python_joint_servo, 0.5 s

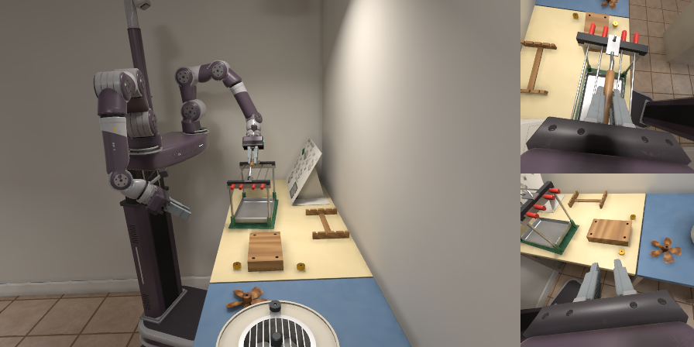R joints 64 24 57 88 -112 -53 -167, 329 -360 219, 58 50 -64, 65 -76 0, 26. L joints 14 -5 76 84 62 45 36, 380 122 258, 15 -60 -78, -97 -23 -1, 15. Torso joints 863. Base. Camera 896 -1135 631, -34 89 -30, 94 34 -5
right.servo_j([1.112, 0.417, 1.000, 1.530, -1.961, -0.933, -2.907])
right.gripper.move(0.026)
left.servo_j([0.237, -0.087, 1.326, 1.465, 1.089, 0.780, 0.629])
left.gripper.move(0.015)
torso.move(0.863)
base.move(0.000, 0.000, 0.000)

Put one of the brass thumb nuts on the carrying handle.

left.servo_j([0.246, -0.088, 1.327, 1.466, 1.089, 0.788, 0.621])
left.gripper.move(0.030)
